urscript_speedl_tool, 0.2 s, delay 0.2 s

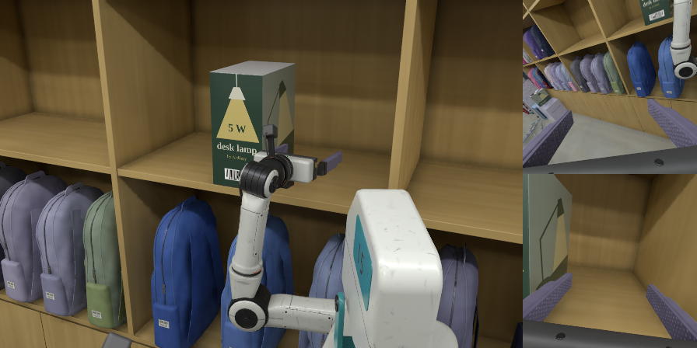R 117 361 1126, 47 8 88, 88 -1 -47, 128. L -226 463 531, -31 34 89, 94 26 23, 128. Camera 1736, 0 34 94, 100 0 0

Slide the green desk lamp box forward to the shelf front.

halt
